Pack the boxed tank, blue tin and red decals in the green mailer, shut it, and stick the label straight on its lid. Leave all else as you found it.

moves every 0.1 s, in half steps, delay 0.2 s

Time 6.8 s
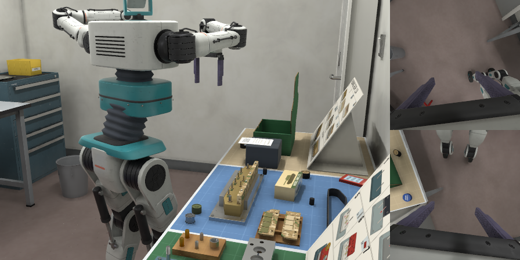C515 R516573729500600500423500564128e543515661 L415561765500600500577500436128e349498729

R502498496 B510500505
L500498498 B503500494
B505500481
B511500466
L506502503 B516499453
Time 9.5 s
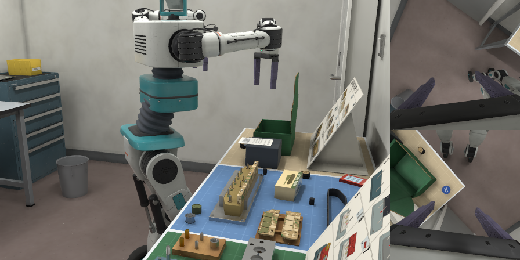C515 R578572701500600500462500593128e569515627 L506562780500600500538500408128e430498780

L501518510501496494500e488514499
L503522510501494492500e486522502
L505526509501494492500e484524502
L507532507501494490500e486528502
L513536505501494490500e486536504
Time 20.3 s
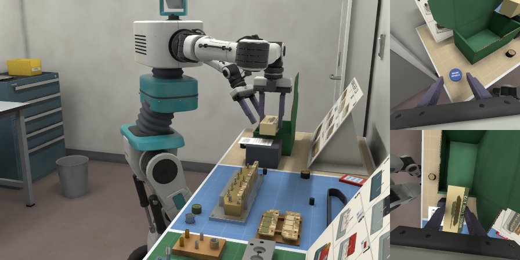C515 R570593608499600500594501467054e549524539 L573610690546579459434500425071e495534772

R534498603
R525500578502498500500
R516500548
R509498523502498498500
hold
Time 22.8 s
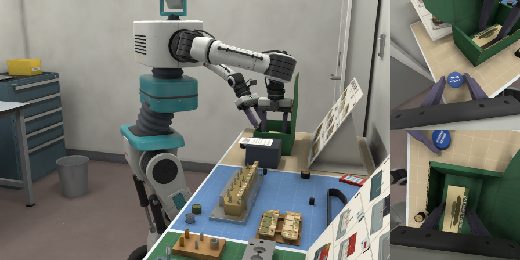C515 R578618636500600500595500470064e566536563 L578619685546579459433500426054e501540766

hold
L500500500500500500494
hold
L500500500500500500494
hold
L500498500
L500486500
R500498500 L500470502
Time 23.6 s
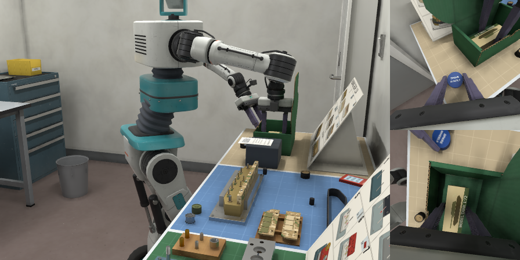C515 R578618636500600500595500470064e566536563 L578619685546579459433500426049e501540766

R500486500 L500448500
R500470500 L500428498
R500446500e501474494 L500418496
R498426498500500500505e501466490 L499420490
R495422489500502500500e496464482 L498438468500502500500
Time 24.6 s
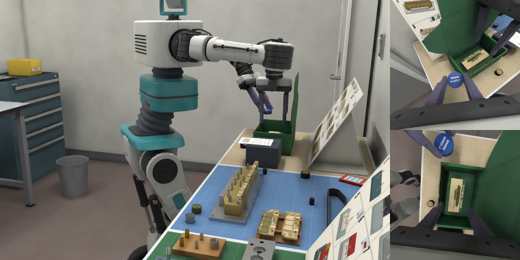C515 R572596623504600504594498465081e558526549 L577594663544579457430500428049e510527759

R452504399507510495500 L495500390500506500500
R454502399509510495506 L495500392500504498500
R462502400509510495500 L495498394500504498500
R476502402507510495504 L496498402500504500500e531502420
R507502409507512495500 L497498426498504500500e521498437
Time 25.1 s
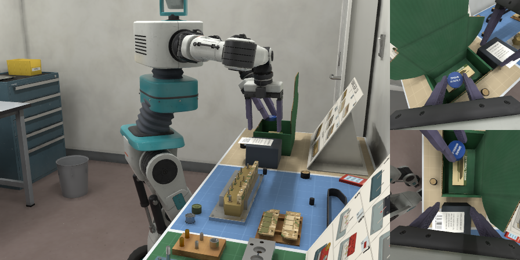C515 R561596598510599512590496457094e521520523 L576594636542579456427500431049e524530737

R542502414509512495500e416492490 L499500454
R569502421509510495500e457504495 L500500480
R582502424509510495503e490506499
R586500423509510495500e508506501
R588500425509510495500e520508502
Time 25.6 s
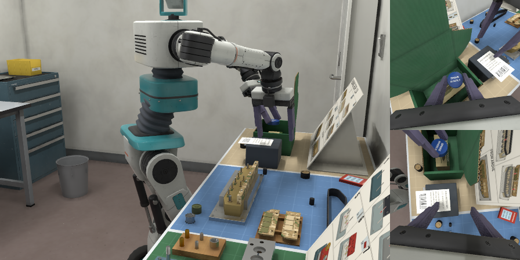C515 R573597575516597520585496448101e501518520 L576593625542579455426500432049e527530727

R588500425509510495500e530510502
R588500425509510495505e535506504
R586500425509510493500e539510503
R588500425507512493500
R588500425509512493500
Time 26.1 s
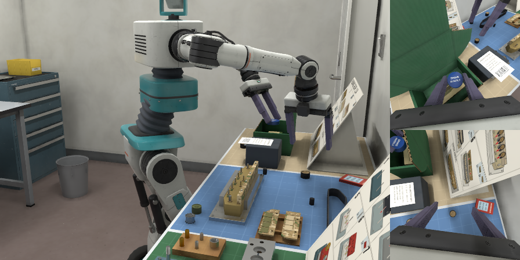C515 R597597554522593528580499440106e509520520 L576593625542579454426500432049e527530727

R584504428509510495500
R576514443505508495500
R564528466503506496500
R547548492
R531558510500504498500
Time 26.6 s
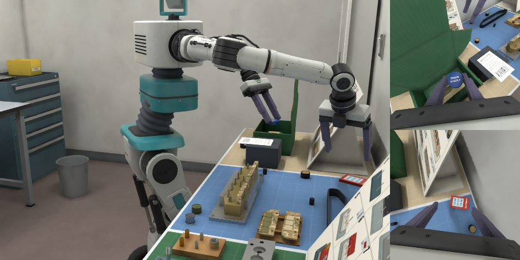C515 R618600538528590533575501434106e527522525 L576593625542579455426500432049e527530727

R518550514
R509534511
R505516505
hold
hold
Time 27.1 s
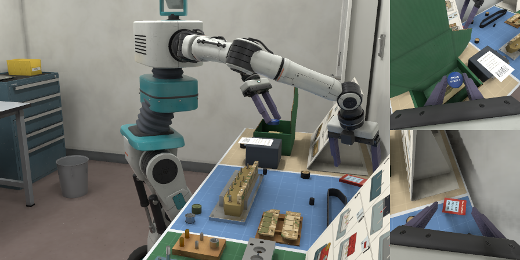C515 R624611540530590533574500433106e534524529 L576593625542579454426500432049e527530727

L500508498
R500502502 L500518498
R500506504 L500532500
R503514506 L500544500
R505522507500498500500 L500548500
R507528511 L500544500
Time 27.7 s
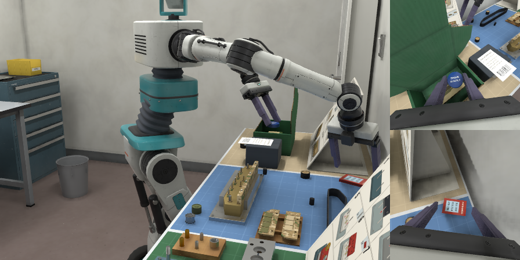C515 R624612541530590532574500433106e534524529 L576599625541579454426500433049e526534726

R510530513 L500532500
R509528509500500500494 L500522500
R507520507 L500514500
R502512504 L500508500500500500510
R502504502500500500494
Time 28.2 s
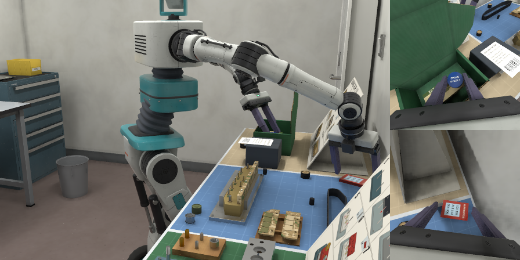C515 R626619543529590533575500433103e539527532 L576608625541579454426500432049e525539726

hold
R500500500500500500494 L500500500
hold
R500500500500500500494
hold
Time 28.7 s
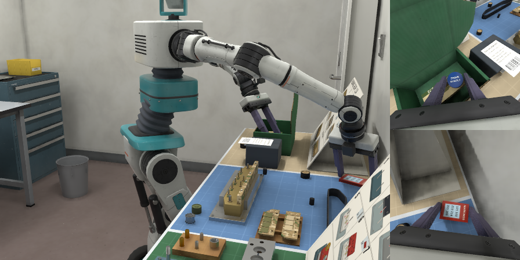C515 R626620544529590533575500433088e539527532 L576608625542579454426500432059e525540725

R500500500500500500494
hold
R500500500500500500494
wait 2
R500498500
R498488498
R494472497 L500498500
R483452492 L500486500
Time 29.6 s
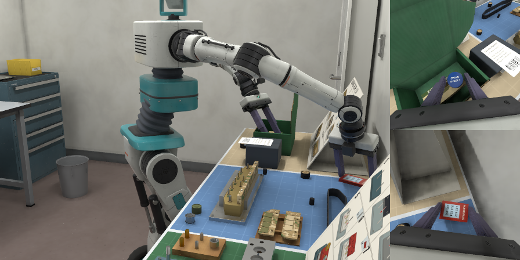C515 R626620544529590533575500433084e539527532 L576608625542579454426500432059e525540725

R470436485 L500470500
R466424484 L498448502e505464509
R466418486 L495432509e506452513
R464412498 L487434530
R461408515 L478448553
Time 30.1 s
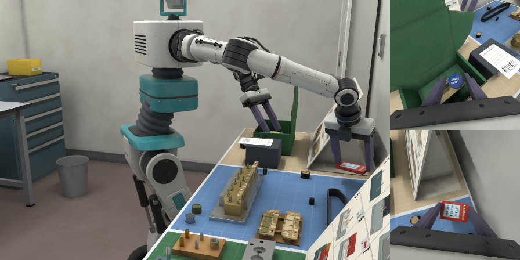C515 R620603540530590533574500433084e526522525 L576600625542579454426500432059e526533727

R453406530e446500482 L469464578
R444408539e442504483 L463476595
R438408542e446504488 L460482601
R437408544e457502491 L458482604
R439410544e465504494 L456484604
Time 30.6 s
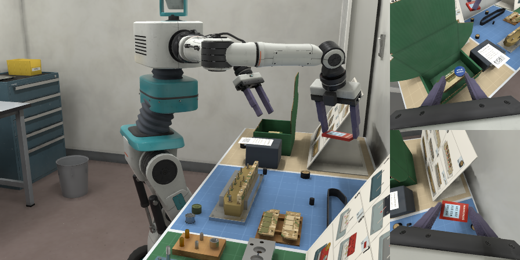C515 R607578546530590532574499433084e510522520 L568588644542578454426500432059e518526749

R439412548 L458484604
R442424557 L459484599
R446442571e494500499 L462486591e415478568
R452466588500500502500e500502500 L472490570
R456486602500504502500e510500501 L483494544
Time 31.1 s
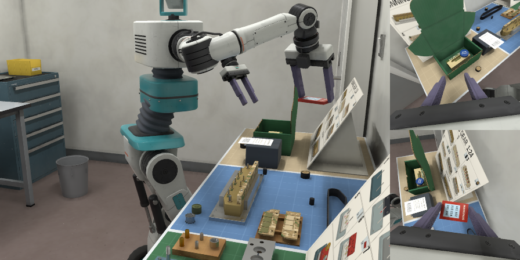C515 R590555560530590532574499433084e502522520 L556583672542578454426500432059e496521773

R459496610502506502500 L492498521
R461500613502508502500
R461500613502510502500
R461502613502512502500
R467508611502514502500 L500502502
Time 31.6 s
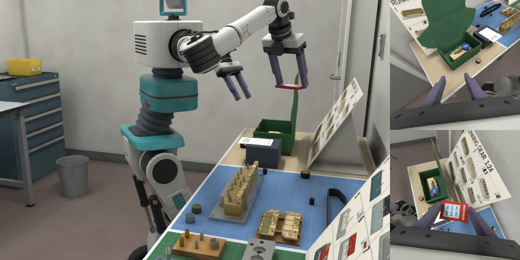C515 R578552588532590529569499428084e509521520 L553582680542579454426500432059e489520776

R474518606502516502500
R493538595502516502500
R512560583500516502500 L500500500
R523578576502518502500
R529588571502518498500e583520557
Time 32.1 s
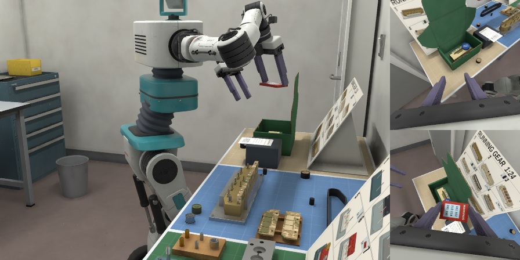C515 R573558615535590524558500419084e537520530 L553582680542579454426500432059e489520777

R530592569502518498500e576524561
R532590569502518498500e573532572
R532588565502516498500
R529582559502514498500
R521562544502512500500
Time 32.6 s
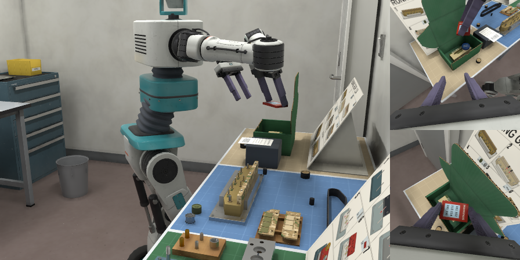C515 R580582635539590519544500410084e558528549 L553582680542579455426500432059e489520776

R513540529500508500500
R510520513
hold
hold
hold
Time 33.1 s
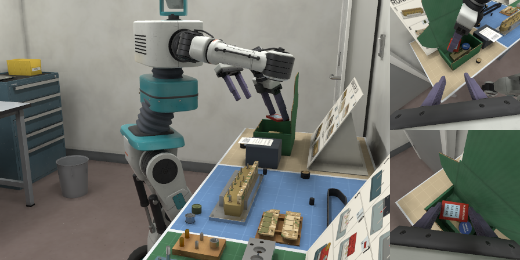C515 R585594644541590516537500407084e563533558 L553582680542579454426500432059e489520777

R500508500
R502518502
R504532502
R504544502
R502548502
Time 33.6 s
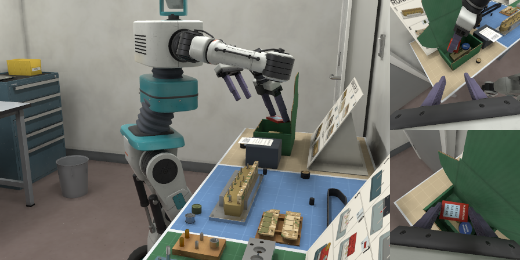C515 R585596644541590516537500407084e563535558 L553582680542579454426500432059e489520777

R500544500
R498532500
R500522498
R500514500
R500508500500500500510
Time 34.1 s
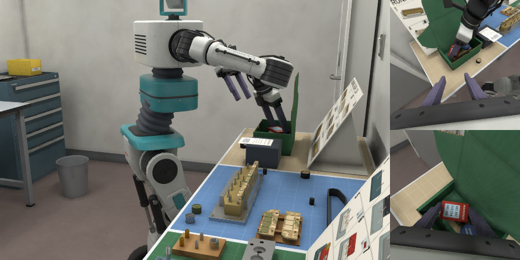C515 R585608644540590516537500407084e562540558 L553582680542579454426500432059e489520777

hold
hold
hold
hold
hold
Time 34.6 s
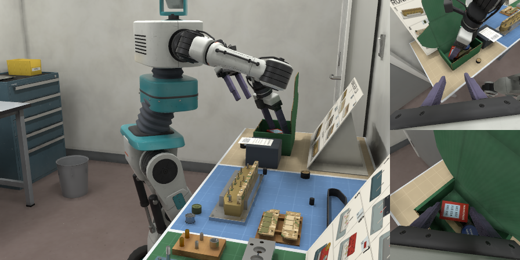C515 R585609644540590516537500407094e562540558 L553582680542579454426500432059e489520777

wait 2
R500498500
R500488500
R500474500e504484500
R500452500e506474497
R498434502e508470501
R494428515
R489430529
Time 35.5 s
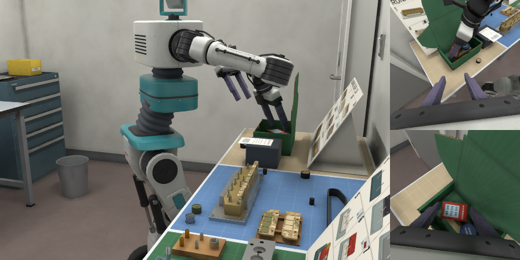C515 R585601644541590516537500407094e563535558 L553582680542579454426500432059e489520777

R481436547
R477446557
R480462549
R486476534
R494488517
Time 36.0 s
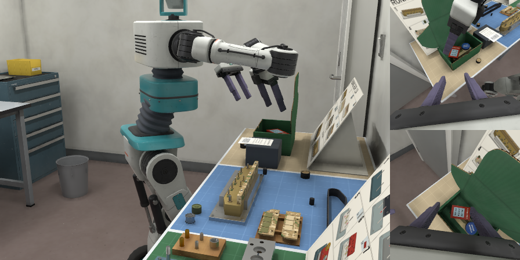C515 R581584655541590516537500407094e570531572 L553582680542579454426500432059e489520777

hold
hold
R500502500
B498500494
B496500483
B494500469
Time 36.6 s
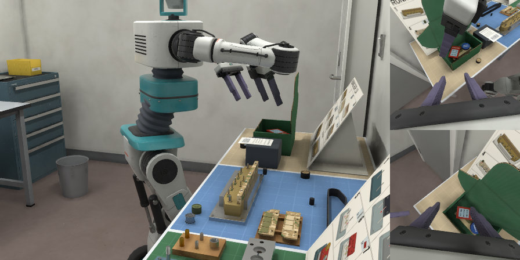C515 R580582658541590516537500407094e570530574 L553582680541579454426500433059e490520776

R500500496 L500500496 B491500458
B489501448
B487501439
B485501432
R500500498500502500500 B484501428
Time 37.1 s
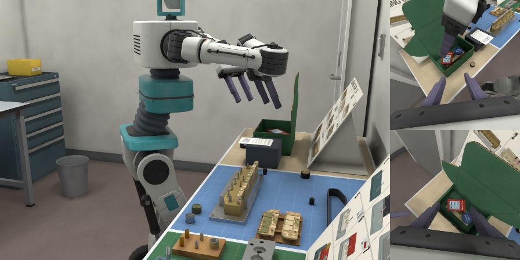C515 R575582638543590510523500403094e551530555 L552582665534579449417500444059e507520768

B484501426
B484501425
B485501426
B486501430
B487501436
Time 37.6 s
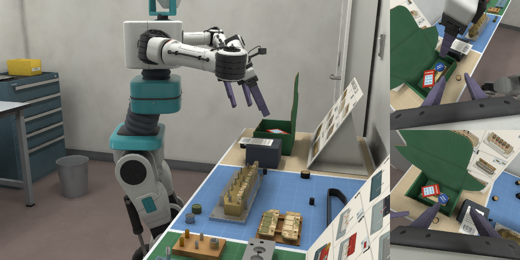C515 R560582605544590497494500400094e513530532 L545582637519579441405500470059e530520749

B488501444
B490500453
R502500502 B492500464
B495500476
L502500502 B498500489
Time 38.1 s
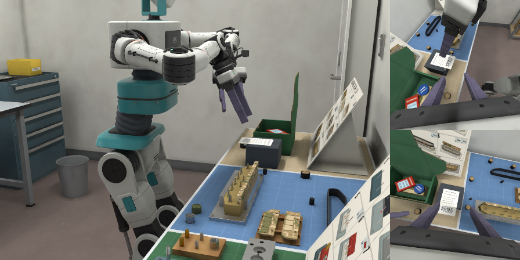C515 R542582583542590488473500404094e483530522 L534582618506579439400500491059e543520732

R502500502500498500500
hold
hold
hold
R508498503510506499489 L513496510502502500494
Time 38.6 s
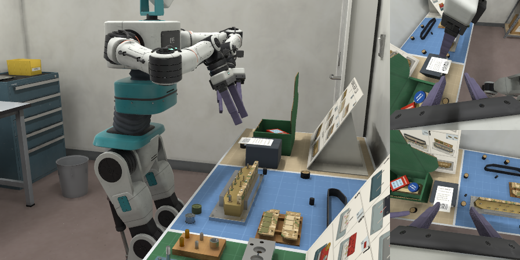C515 R540582581542590487471500404094e480530522 L533582615504579438400500494059e544520730

R519494508524512495477 L529492525504504500488
R532488514541520493500 L551486542508506499500
R543484519555526491481 L569482558512510497483
R551480520566532492500 L583478569512512497500
R553476522570532498488 L587476572514512498493
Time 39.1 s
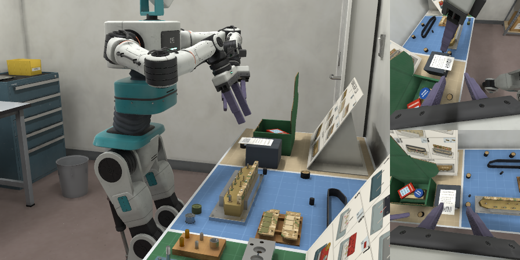C515 R545580583544590503460523411062e474534518 L541580622502581442400501498053e540517737

R553476522571530502500 L587478574514512498500
R553476522571530506489 L587478572514512496500e490490515
R551474520572526512500 L589478572514512496500e496482502
R551472520573522518492 L591478570514512496497e505486489
R551472520573520522500 L592482566514512498500e512494480
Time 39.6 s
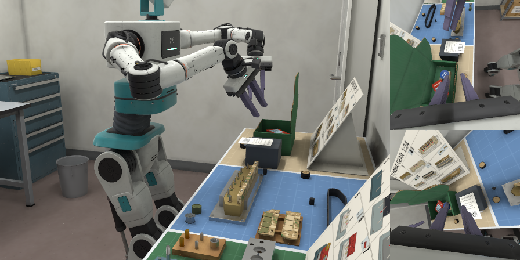C515 R559573589550574545438566458037e466541516 L565573642498588452400502509035e537514744

R551470520572516526500 L596484563514512498500e519494470
R549470520570512530500 L598486561514514498500e523490457
R547470519570508534500 L598488559514514498500e524484447
R546470517569504536500 L597488557514512496500e529488436
R546468517567500538500 L591488554514510496497e528490428
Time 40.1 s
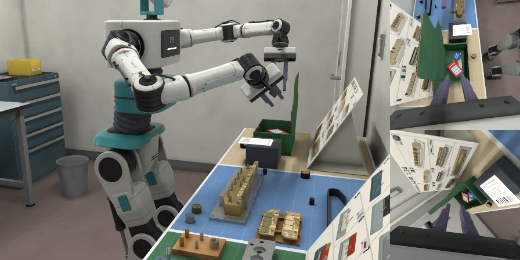C515 R573566594544544578419556514029e473552524 L591568660493593463402501522032e541512734

R544468515563494541500 L567492540512508497500
R540472511557492540500 L543496525508504497500
R531478508542494529500 L522498512506502497500
R521488506526496519500 L506500503
R510492501513498509500 L502500500
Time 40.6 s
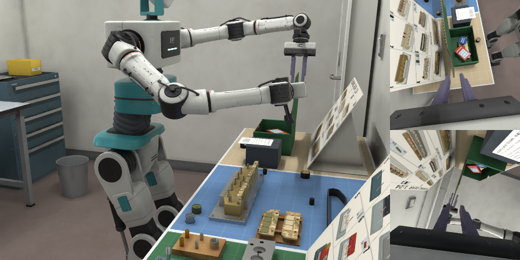C515 R584557598531506595405508531029e489556539 L609566671491595471404500530029e546510720

hold
hold
hold
hold
hold
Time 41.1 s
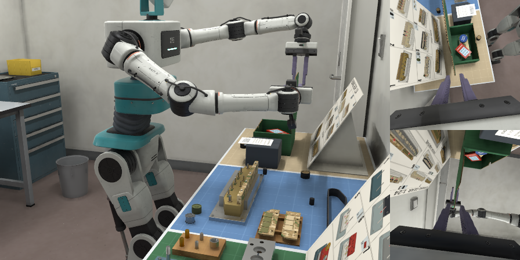C515 R586556599530499595405500530029e491556542 L609566671491596472405500530029e546510720

R503500508 L500510496
R506500517 L499522492
R510500531 L497536488
R513500541 L496546484
R513500545 L496546484500502500500
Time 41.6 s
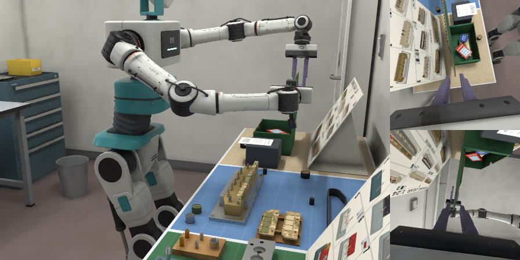C515 R587556602530500595405500530029e492556543 L608570670491596472405500530029e547512720

R511500541500502500500 L496542486
R510500537 L497530490
R510502531 L497520494
R509500523
R506500515500500500470 L500502500500500500471
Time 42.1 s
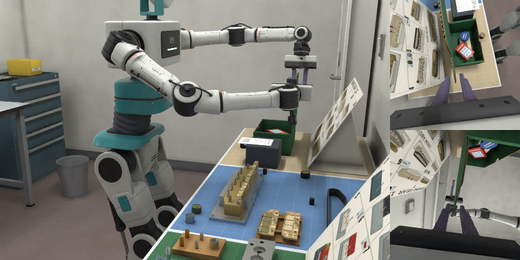C515 R591556613531500595405500531029e495557547 L608580666491596472405500531029e547517720

L500500500
hold
hold
hold
hold
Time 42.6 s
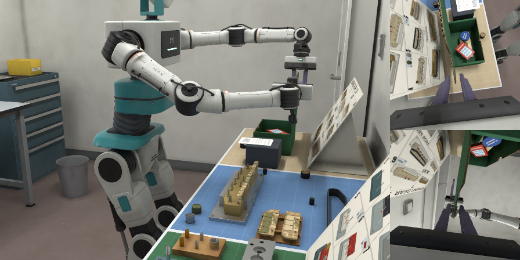C515 R591556615531500595405500531004e496557548 L608580666491596472405500531009e547517720

hold
R496500500497500492500
R492500503494500481500
R488502503488500465500
R483504506484500454500
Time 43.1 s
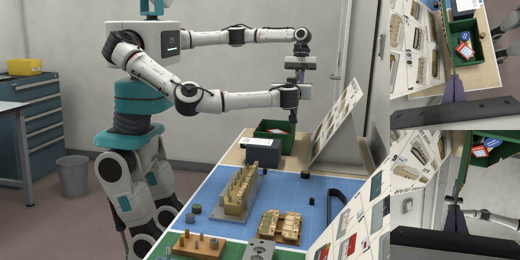C515 R590556615530500595405507530002e495557548 L608580666491596472405500531002e547517720

R481508506481500446500
R481510506481500440500
R481514506479500440500
R483516506481502440500
R484518504481502440500
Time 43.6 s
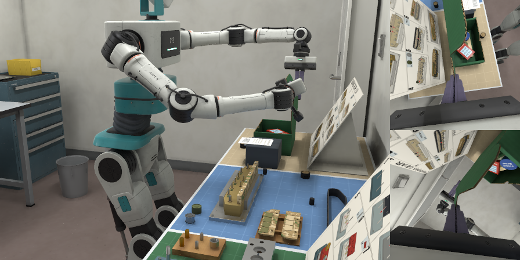C515 R585558617530500595421556525002e490563546 L608580666492596472405501531002e547517720

R486520504479500440500
R490522503479500440500
R492522503481502440500
R494524503481502440500
R496524500481502440500
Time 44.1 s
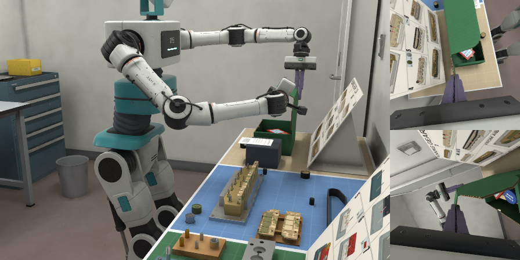C515 R581563618530500595465593511002e486568548 L608580666492596472405501530002e547517720

R500524500481502440500
R502524500481502442500
R504522500481502444500
R506520499484502448500
R506514499487502459500
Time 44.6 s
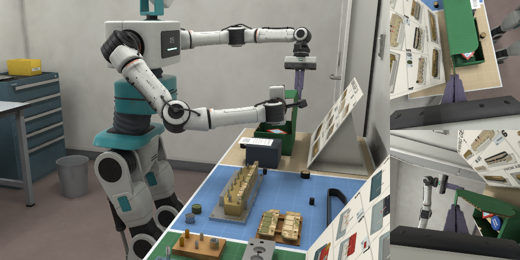C515 R581570618530500596519598494002e486572551 L608580666492596472405501530002e547517720

R504508500491502473515
R502504500496502486500
R502500500499502494500
hold
hold
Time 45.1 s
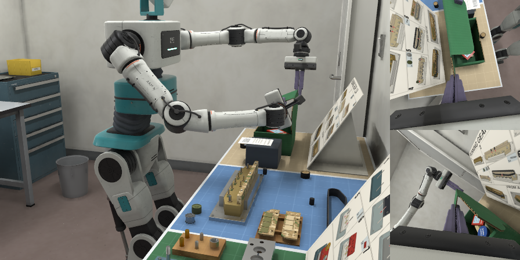C515 R581572618530500595540591487002e486572553 L608580666492596472405501530002e547517720

hold
hold
hold
R500504500500500502500
R498500500503500510500
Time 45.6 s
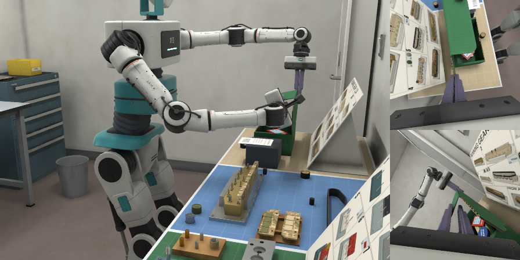C515 R582572618530500595540591487017e486572553 L608580667492596472405500530002e547517720

R498494500507500521500
R496486500513500541500
R496478500517500556500
R498476500520500564500
R500474500522500566503e503490490
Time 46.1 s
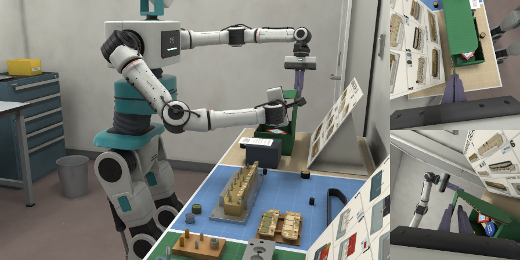C515 R581569618531500595512599496017e485571551 L608580667492596472405500531002e547517720

R503474496522500566500e505488489
R503474488519500562507e504484485
R497480472516500548500e497486478
R491486457508500533500
R490494451495498511500
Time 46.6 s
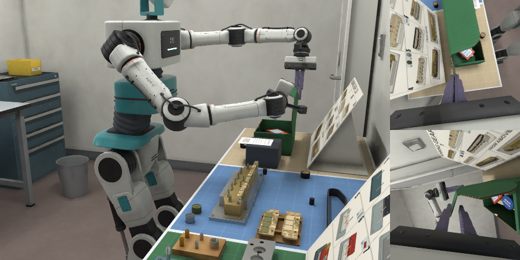C515 R581562615531500595457589514024e485568546 L608580666491596472405500531002e547517720

R492500453478496488500
R496506466460492469500
R501510478448488454504
R506512485441484447500
R506512485439478447505
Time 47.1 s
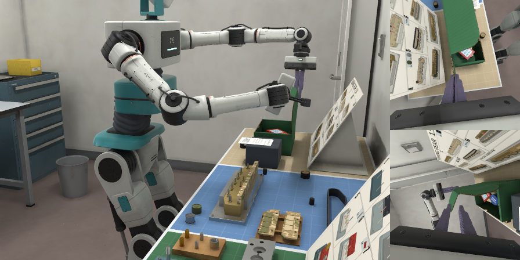C515 R580563605528520594471595488024e486560539 L608580666491596472405500531002e547517720

R506510483440472449500
R506512483440468451500
R506512483442462453500
R506510481442458456500
R506510481443454460500
